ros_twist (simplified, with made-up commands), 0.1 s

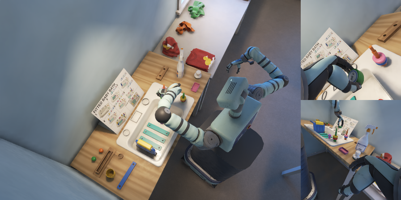R 267 -428 209, -21 38 -90, 87 50 0, 56, tips 13 5 105, 18 73 105, 4 73 106. L 527 108 230, 1 -1 -100, -95 -31 0, 35, tips 13 -14 105, 17 -63 105, 3 -62 105. Base. Camera -4 644 1597, 37 -29 -88, -72 -69 -8

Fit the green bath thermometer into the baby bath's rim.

right_twist: {linear: {x: 0.000, y: 0.000, z: 0.000}, angular: {x: 0.00, y: 0.00, z: 0.00}}
right_gripper: {position: 0.056}
right_thumb: {thumb_x: 0.000, thumb_y: 0.000, thumb_z: 0.000}
right_index: {index_x: 0.000, index_y: 0.000, index_z: 0.000}
right_middle: {middle_x: 0.000, middle_y: 0.000, middle_z: 0.000}
left_twist: {linear: {x: 0.027, y: 0.232, z: -0.002}, angular: {x: 0.00, y: -0.04, z: 0.24}}
left_gripper: {position: 0.021}
left_thumb: {thumb_x: 0.000, thumb_y: 0.000, thumb_z: 0.000}
left_index: {index_x: 0.000, index_y: 0.000, index_z: 0.000}
left_middle: {middle_x: 0.000, middle_y: 0.000, middle_z: 0.000}
cmd_vel: {linear: {x: 0.000, y: 0.000}, angular: {z: 0.00}}
